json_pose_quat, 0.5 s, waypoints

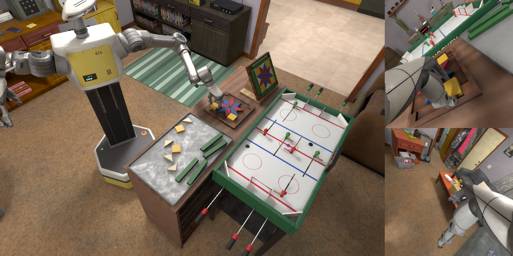R 376 -367 437, -1 0 -100, 91 -42 0, 104, tips 9 -10 133, 25 112 135, 7 113 135, -11 113 131. L 392 623 36, 0 1 -100, -92 -38 -1, 30, tips 13 -18 134, 16 -80 136, 7 -48 70, -11 -46 61. Base. Camera 1293 -21 1129, -56 30 -77, 46 89 0
{"right": {"position": [0.376, -0.367, 0.437], "rotation": [0.001, -0.843, -0.538, 0.003], "gripper": 0.104, "thumb": [0.009, -0.010, 0.133], "index": [0.025, 0.112, 0.135], "middle": [0.007, 0.113, 0.135], "ring": [-0.011, 0.113, 0.131]}, "left": {"position": [0.392, 0.623, 0.036], "rotation": [0.004, -0.832, 0.555, 0.000], "gripper": 0.030, "thumb": [0.013, -0.018, 0.134], "index": [0.016, -0.080, 0.136], "middle": [0.007, -0.048, 0.070], "ring": [-0.011, -0.046, 0.061]}, "base": [0.000, 0.000, 0.000]}

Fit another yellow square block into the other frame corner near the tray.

{"right": {"rotation": [0.002, -0.843, -0.538, 0.002]}, "left": {"position": [0.392, 0.622, 0.036], "gripper": 0.033, "thumb": [0.013, -0.016, 0.134], "index": [0.016, -0.082, 0.136], "ring": [-0.012, -0.046, 0.061]}}
